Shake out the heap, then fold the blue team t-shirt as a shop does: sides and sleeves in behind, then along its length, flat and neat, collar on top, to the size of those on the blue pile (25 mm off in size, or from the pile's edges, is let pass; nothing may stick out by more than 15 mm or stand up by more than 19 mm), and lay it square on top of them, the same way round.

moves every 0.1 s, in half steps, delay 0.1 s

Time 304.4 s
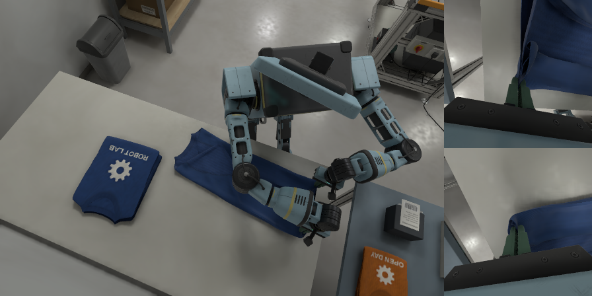C565 R591773286490599495410493544003e528721323 L615772333494600503410493544003e690733355

R478458511 L483458510e488454484
R478456511500502498500 L483458510500502498500e492450487
R478458511500504498500 L485458508500504498500e484456486
R478456511 L485456508e483464488
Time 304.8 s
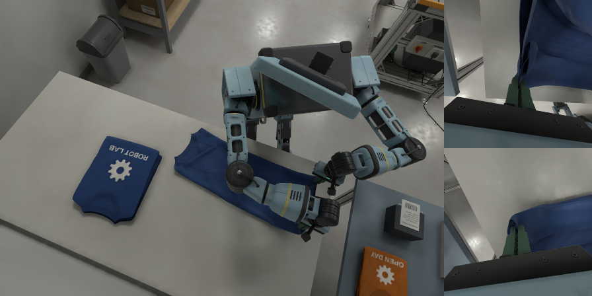C565 R587764288491599495411495546003e522717323 L611763335495600502411495546003e687724352

R478460511500504498500e474470501 L485458510500502498500e483458490
R478458511e469458504 L483456510498502498500e485444492
R474462515498502498500e463466506 L474462513498502498500
R468466518e459468507 L470466518498502498500
